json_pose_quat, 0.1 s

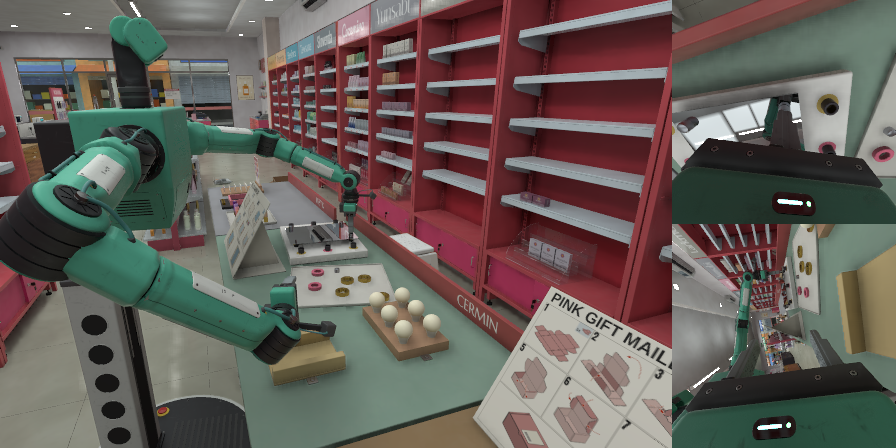R 413 -351 182, 22 96 -16, 0 -16 -99, 74. L 705 377 85, 0 1 -100, -30 -95 -1, 0. Base. Camera 371 -1176 618, 16 94 -30, 98 -18 -2
{"right": {"position": [0.413, -0.351, 0.182], "rotation": [0.643, -0.758, 0.069, -0.084], "gripper": 0.074}, "left": {"position": [0.705, 0.377, 0.085], "rotation": [0.006, -0.989, 0.150, -0.001], "gripper": 0.000}, "base": [0.000, 0.000, 0.000]}

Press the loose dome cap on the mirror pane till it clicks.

{"right": {"rotation": [0.642, -0.759, 0.068, -0.084]}}
